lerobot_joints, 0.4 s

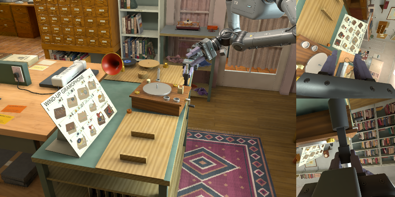R joints -16 -6 -1 96 -49 -18 167, 415 13 148, 56 76 -34, -81 59 0, 26. L joints 41 69 -80 132 25 -60 -30, 506 256 344, 88 2 -47, 47 -7 88, 43. Torso joints 654. Base. Camera 1021 1378 798, -22 -85 -49, -97 26 -1
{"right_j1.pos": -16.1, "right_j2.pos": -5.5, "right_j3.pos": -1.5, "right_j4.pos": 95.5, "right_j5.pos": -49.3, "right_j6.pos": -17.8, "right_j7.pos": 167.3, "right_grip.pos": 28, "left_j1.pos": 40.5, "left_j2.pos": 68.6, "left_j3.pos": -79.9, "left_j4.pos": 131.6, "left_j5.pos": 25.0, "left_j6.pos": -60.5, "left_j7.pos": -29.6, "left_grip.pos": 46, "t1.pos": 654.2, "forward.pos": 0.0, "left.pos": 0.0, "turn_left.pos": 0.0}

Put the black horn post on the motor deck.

{"right_j1.pos": -16.0, "right_j2.pos": -5.5, "right_j3.pos": -1.5, "right_j4.pos": 94.4, "right_j5.pos": -49.0, "right_j6.pos": -17.1, "right_j7.pos": 166.5, "right_grip.pos": 0, "left_j1.pos": 40.5, "left_j2.pos": 68.6, "left_j3.pos": -79.9, "left_j4.pos": 131.6, "left_j5.pos": 25.1, "left_j6.pos": -60.4, "left_j7.pos": -29.6, "left_grip.pos": 46, "t1.pos": 654.2, "forward.pos": 0.4, "left.pos": 0.0, "turn_left.pos": 0.0}
